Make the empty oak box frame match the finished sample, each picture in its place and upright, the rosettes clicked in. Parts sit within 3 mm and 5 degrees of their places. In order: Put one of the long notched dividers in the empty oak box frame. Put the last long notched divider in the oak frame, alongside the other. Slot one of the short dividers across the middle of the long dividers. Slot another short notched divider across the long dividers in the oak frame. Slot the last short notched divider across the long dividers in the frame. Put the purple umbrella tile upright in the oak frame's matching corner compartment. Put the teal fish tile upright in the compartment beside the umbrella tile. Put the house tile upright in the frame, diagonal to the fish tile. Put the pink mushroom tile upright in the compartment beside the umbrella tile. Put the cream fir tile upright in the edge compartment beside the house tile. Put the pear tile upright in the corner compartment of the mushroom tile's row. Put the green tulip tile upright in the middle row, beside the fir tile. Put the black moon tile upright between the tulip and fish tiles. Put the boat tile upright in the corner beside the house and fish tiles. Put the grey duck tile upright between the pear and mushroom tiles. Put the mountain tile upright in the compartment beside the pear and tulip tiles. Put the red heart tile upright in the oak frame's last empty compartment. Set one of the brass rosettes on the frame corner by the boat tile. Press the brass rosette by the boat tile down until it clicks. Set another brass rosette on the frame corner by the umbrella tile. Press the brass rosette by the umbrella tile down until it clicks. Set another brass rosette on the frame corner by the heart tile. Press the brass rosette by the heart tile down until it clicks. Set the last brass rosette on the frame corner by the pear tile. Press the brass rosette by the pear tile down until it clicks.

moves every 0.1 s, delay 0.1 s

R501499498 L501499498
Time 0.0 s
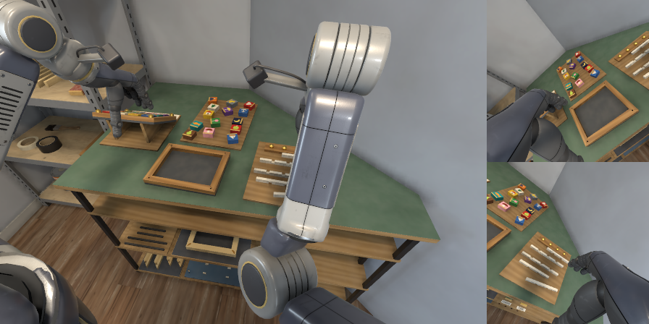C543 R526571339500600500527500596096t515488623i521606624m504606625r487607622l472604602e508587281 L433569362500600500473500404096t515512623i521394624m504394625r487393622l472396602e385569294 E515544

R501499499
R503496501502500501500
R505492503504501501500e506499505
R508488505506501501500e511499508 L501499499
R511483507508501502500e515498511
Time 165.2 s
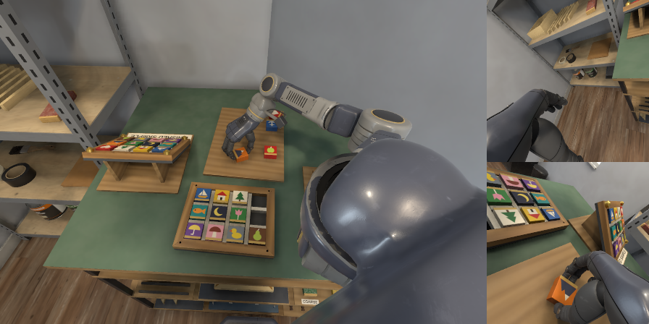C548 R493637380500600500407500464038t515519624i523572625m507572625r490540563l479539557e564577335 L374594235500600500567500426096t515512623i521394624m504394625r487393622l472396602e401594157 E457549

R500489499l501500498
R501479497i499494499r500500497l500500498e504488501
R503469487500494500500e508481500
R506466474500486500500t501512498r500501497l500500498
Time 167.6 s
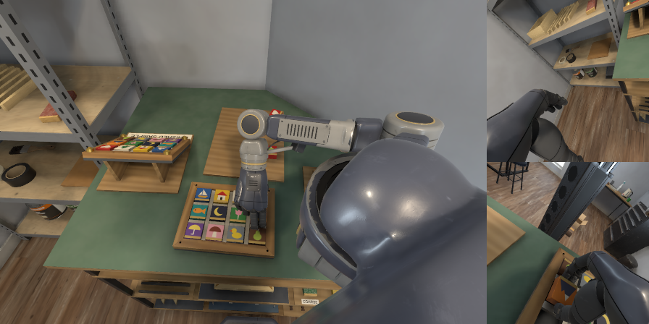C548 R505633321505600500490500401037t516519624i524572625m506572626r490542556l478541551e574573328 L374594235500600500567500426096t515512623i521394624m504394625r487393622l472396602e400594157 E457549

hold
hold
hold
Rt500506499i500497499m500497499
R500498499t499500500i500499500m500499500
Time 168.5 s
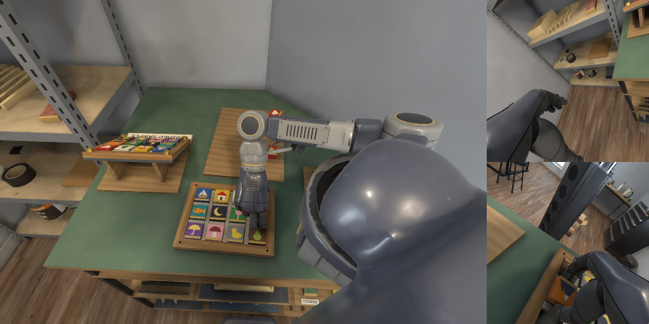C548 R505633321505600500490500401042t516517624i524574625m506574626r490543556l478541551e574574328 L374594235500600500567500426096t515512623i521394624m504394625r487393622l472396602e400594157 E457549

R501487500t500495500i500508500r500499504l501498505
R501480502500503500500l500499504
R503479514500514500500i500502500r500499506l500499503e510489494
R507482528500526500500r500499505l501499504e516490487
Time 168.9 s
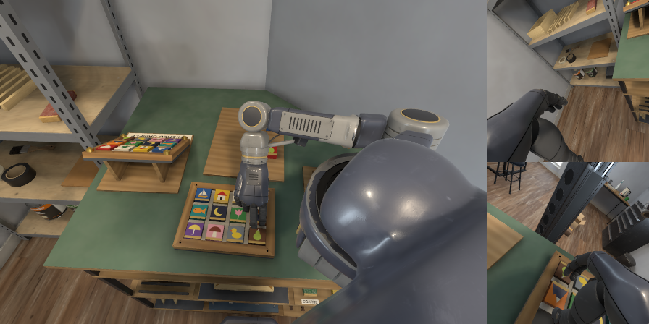C548 R506627323505600499485500401056t516512624i524582625m506582626r490542560l478540555e575572328 L374594235500600500567500426096t515512623i521394624m504394625r487393622l472396602e400594157 E457549

R509490538500534501500r500499505l501499504e517497483
R509497543500538501500t499500500m500500499r500500502l501500504e517500482
R510499544501539501500r500500501l500500502e514502483
R510500543501539500500e512503484
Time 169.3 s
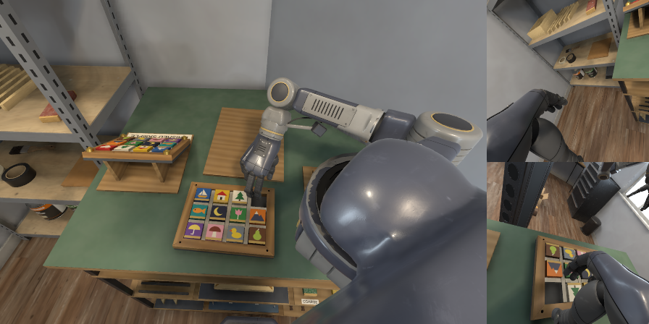C548 R509623340503600497437500422056t515511624i524582625m506582625r490540565l479539559e582569321 L374594235500600500567500426096t515512623i521394624m504394625r487393622l472396602e400594157 E457549

R509500543501539500500e510502486
R509500543501539500500e509502487
R509500543501540500500e508500489
R509499543502540500500e507499490
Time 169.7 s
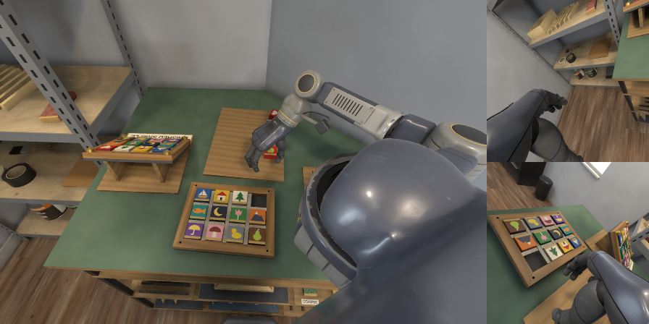C548 R513623359501600496404500472056t515511624i524582625m506582625r490540566l478539560e586570315 L374594235500600500567500426096t515512623i521394624m504394625r487393622l472396602e400594157 E457549

R510499543502539500500e506496492
R509499543502539500500e503494497
R509500543501539500500e501491501
R508500542501539500500e499486505
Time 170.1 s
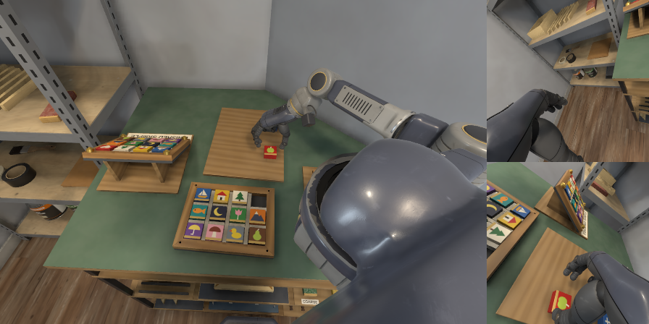C548 R517623379499600497405500532056t515511624i524582625m506582625r490540566l478539560e588569313 L374594235500600500567500426096t515512623i521394624m504394625r487393622l472396602e400594157 E457549

R508500542502540499500e496480510
R508499542502540499500e491476516
R508499543501539499500e486474521
R507499543501539499500
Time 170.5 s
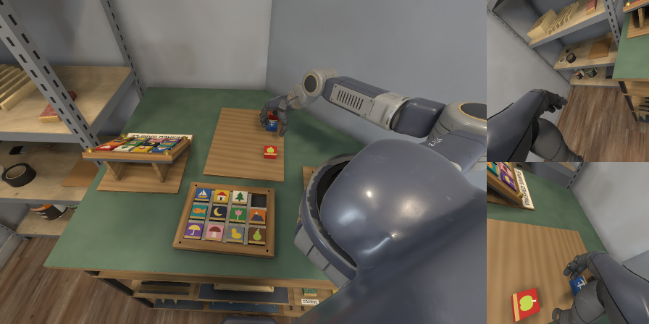C548 R522623398499600498440501580056t515511624i524582625m506582625r490540566l478539560e586561317 L374594235500600500567500426096t515512623i521394624m504394625r487393622l472396602e400594157 E457549

R507499543502540499500
R507499543502540499500
R507499543501539499500e463492531
R508500542501539498500e455496533
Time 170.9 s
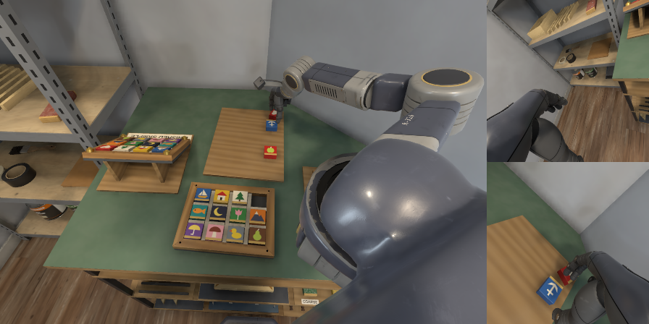C548 R525623418498600499497501600056t515511624i524582625m506582625r490540566l478539560e576553329 L374594235500600500567500426096t515512623i521394624m504394625r487393622l472396602e400594157 E457549

R507506539501536498500e451507532
R505513533500530499500e451514527
R503519519500518499500e465515517
R500519506501507498500e482514507
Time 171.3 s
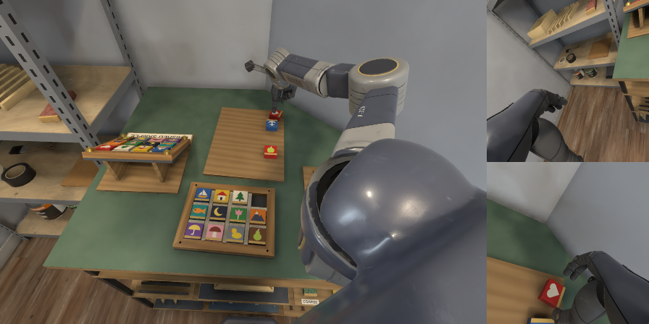C548 R529627434499600499545501589056t515511624i524582625m506582625r490540566l478539560e557555341 L374593235500600500567500426096t515512623i521394624m504394625r487393622l472396602e400594157 E457549

R500512499
hold
R500500498500500500500
R499500499
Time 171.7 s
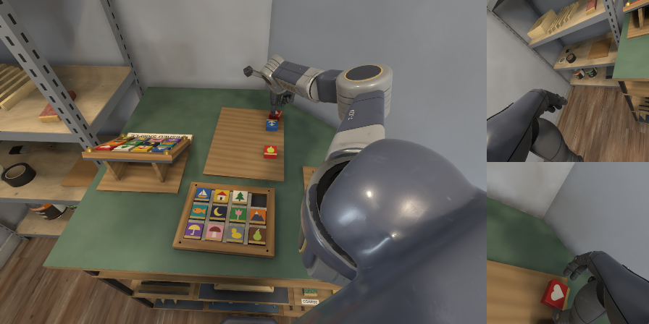C548 R529631435500600500547500588056t515511624i524582625m506582625r490540566l478539560e552558343 L374593235500600500567500426096t515512623i521394624m504394625r487393622l472396602e400594157 E457549

hold
R499501499500499500500t500504500i500496500m500496500
R499507499500496500500t500505500i500495500m500495500
R499514498500493500500t500505500i500495500
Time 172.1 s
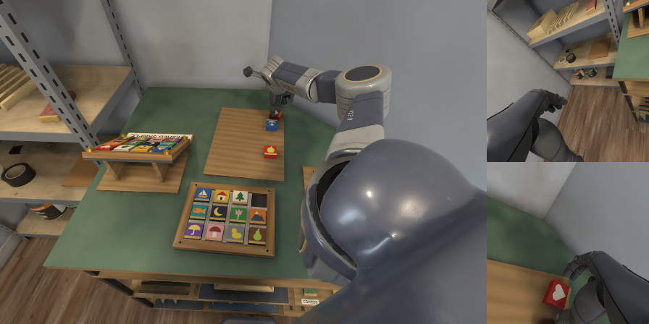C548 R529632435500600500546500589052t515513624i524580626m506580625r490540566l478539560e552559343 L374594235500600500567500426096t515512623i521394624m504394625r487393622l472396602e400594157 E457549

R500513498500495500500t500504500i500495500m500495500
R500508499t500504500i500495500m500495500
Rt500504500i500495500
Rt500504500i500495500m500496500
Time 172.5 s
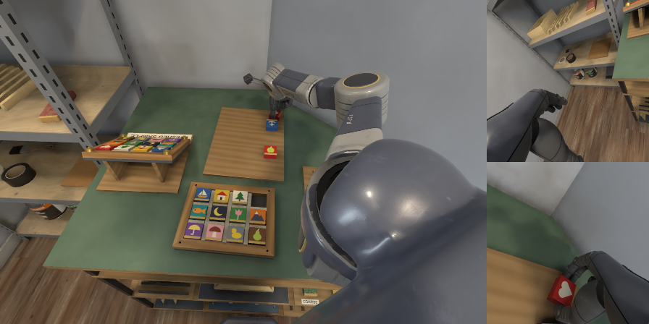C548 R528637435500600500541500591041t515518624i524574626m506574625r490540566l478539560e553562343 L374593235500600500567500426096t515512623i521394624m504394625r487393622l472396602e400594157 E457549

Rt500499500i500499500m500496500
Rt500501500i500498500m501500500
Rt501507499i499497499m500499499l501500499
Rt501512498i499495499m500498499r500500497l501500497
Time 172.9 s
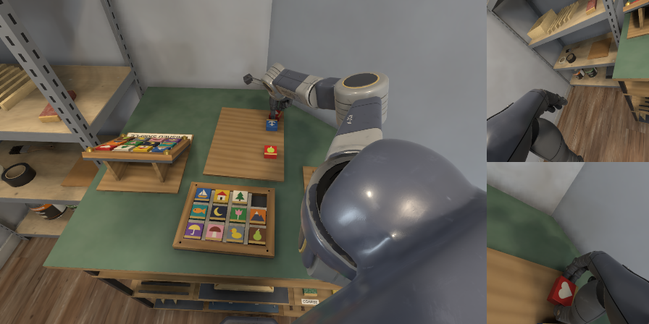C548 R528637435500600500541500591040t515517625i524572626m507573625r490540566l478539560e553562343 L374593235500600500567500426096t515512623i521394624m504394625r487393622l472396602e400594157 E457549

Rt501513498i499494499m499496499
Rm500495499r500500497l501500497
Rt501512498i500493499m500494499r500500497l501501497
R500497499
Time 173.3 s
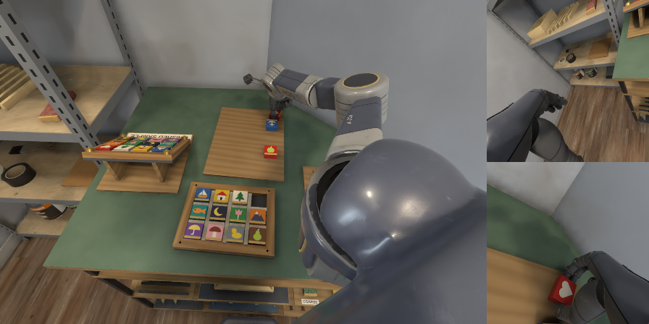C548 R528637435500600500541500591038t515520624i523572626m506573625r490540562l479539556e553562343 L374593235500600500567500426096t515512623i521394624m504394625r487393622l472396602e400594157 E457549

R500488499r500500497l500500498
R499478496r500501497l500500498
R495468485501504500500e509476497 Le500500501
R489464471500509500500e510467495
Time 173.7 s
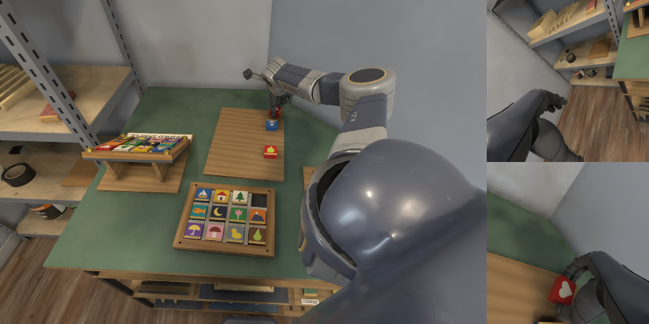C548 R528631433500600500542500591037t515520624i524572626m507572625r490541559l479539553e554560342 L374594235500600500567500426096t515512623i521394624m504394625r487393622l472396602e400594157 E457549

R482475455500515500500r500501498l500501499
R476491443500519500500
R473499439499520500500e496487500
R473500439499521500500r499501499l500501499e491492503
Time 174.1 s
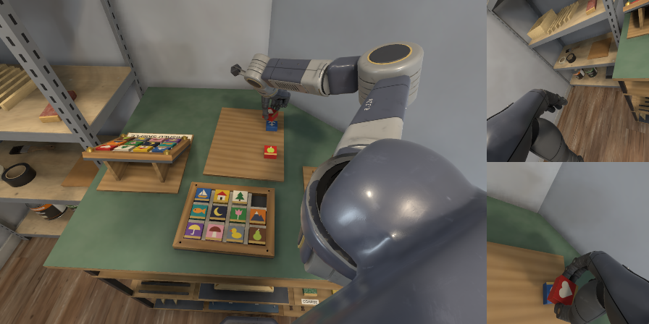C548 R519623413500600501562499578037t515520624i524572626m507572625r490542557l479540552e558548341 L374594235500600500567500426096t515512623i521394624m504394625r487393622l472396602e400594157 E457549

R474500438499521500500e487495505
R474500438499521500500e483499507
R473501438499521500500e478504509
R474504440499520500500e478509509
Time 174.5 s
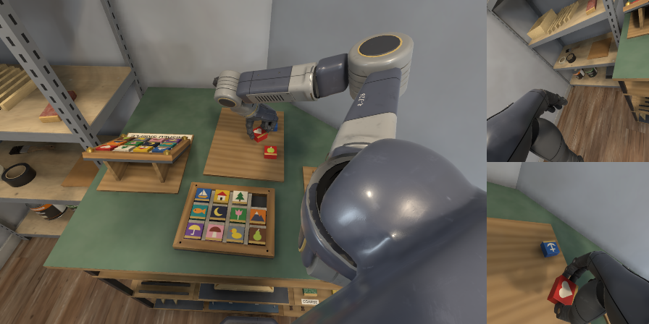C548 R507623387500600501583499555037t515520624i524572626m507572625r489542556l478541551e553546342 L374594235500600500567500426096t515512623i521394624m504394625r487393622l472396602e401594157 E457549

R480519452499516500500e479519509
R486534467499511500500e482527508
R493535482e487524505
R498526494499502500500e492516503
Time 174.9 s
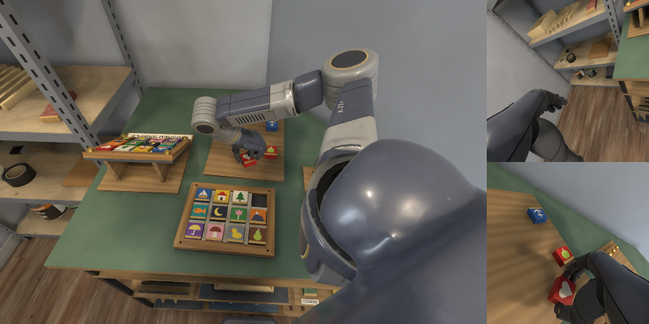C548 R499633369500600501593499537037t515520624i524572626m507572625r489542556l478541551e545553346 L374594235500600500567500426096t515512623i521394624m504394625r487393622l472396602e401594157 E457549

R500512498
hold
hold
hold
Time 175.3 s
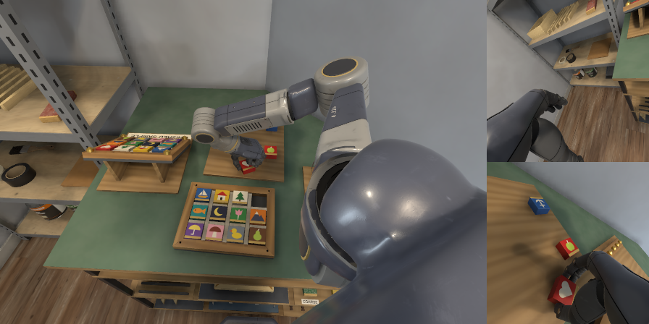C548 R499638368500600500593500536037t515520624i524572626m507572625r489542556l478541551e543557346 L374594235500600500567500426096t515512623i521394624m504394625r487393622l472396602e401594157 E457549

Rt501509499i499495499m500496499
R501499500t500503500i500498500m500499500
Rt500499500i500501500m500501500
R500497499t500498500i500502500m500502500
R500489499t500497500i500504500m500504500
R501477500500498500500t500496500i500504500m500504500
R501462500500492500500t500494500i500508500m500508500r500500502l500500503
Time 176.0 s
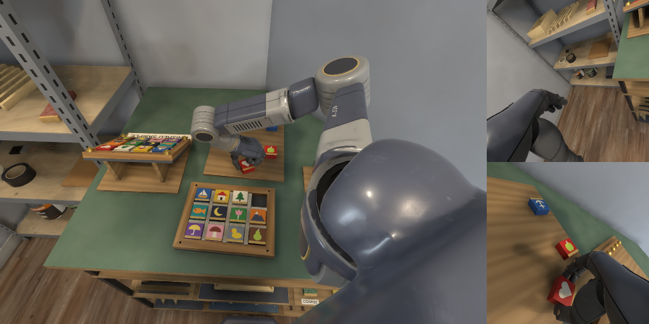C548 R499636368500600500593500536042t515517625i524574626m507575625r489542556l478541551e543556346 L374594235500600500567500426096t515512623i521394624m504394625r487393622l472396602e401594157 E457549

R501451499500484500500r500498506l500499503e514466493
R501455498500473500500r500499505l501498506e522467489
R501466499500465500500r500500502e530481486
R501476500500462500500r500500502l500500503e534497485
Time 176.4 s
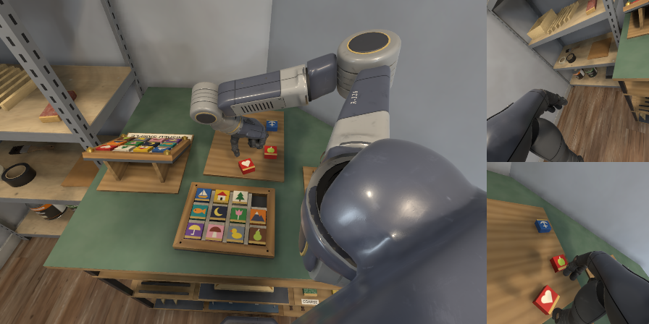C548 R499617368500600500581500558056t515512625i524582626m507582625r490541561l478540555e550544343 L374594235500600500567500426096t515512623i521394624m504394625r487393622l472396602e401594157 E457549

R500483500500461500500l500500502e538499482
R500494500500460500500r500500502e538502479
R501503500500460500500r500500502
R500515499500461500500r500500502l501500501
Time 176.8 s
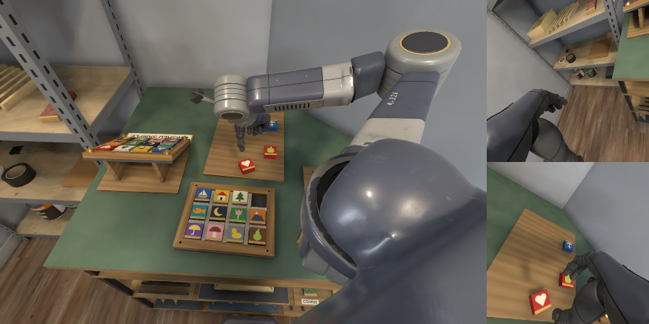C548 R499610368500600500535500594056t515511625i524582626m507583625r490541563l478539558e566542335 L374594235500600500567500426096t515512623i521394624m504394625r487393622l472396602e401594157 E457549

R500527499500462500500e530514478
R500537499500466501500e524517481
R501540499500472501500r500499501
R501534499500483501500
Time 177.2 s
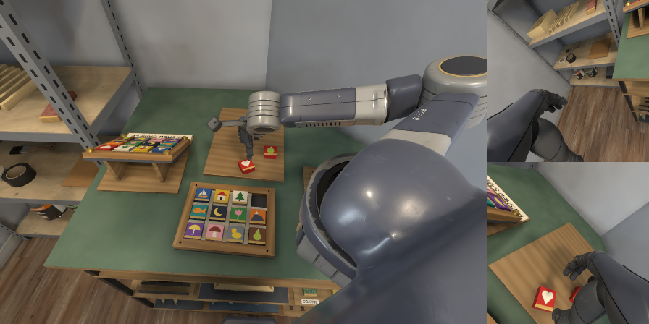C548 R498620368500600500479500598056t515511625i524582626m507583625r490541565l479539559e579548326 L374594235500600500567500426096t515512623i521394624m504394625r487393622l472396602e400594158 E457549

R501525499500494500500
R501514499500499500500
hold
hold
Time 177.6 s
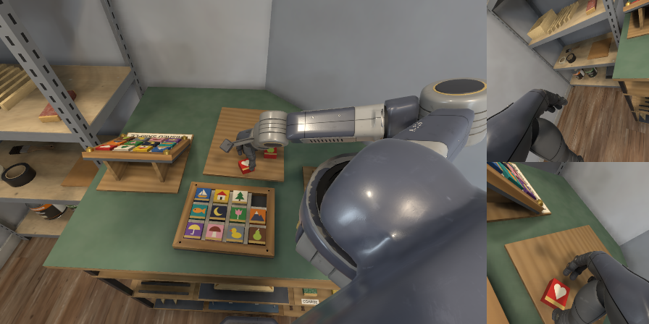C548 R498631368500600500463500593056t515511625i524582626m507583625r490540566l479539559e581555324 L374593235500600500567500426096t515512623i521394624m504394625r487393622l472396602e400594157 E457549

hold
R500508499t500505500i500495500m500495500
R499514499
R500512499t500505500i500495500m500495500
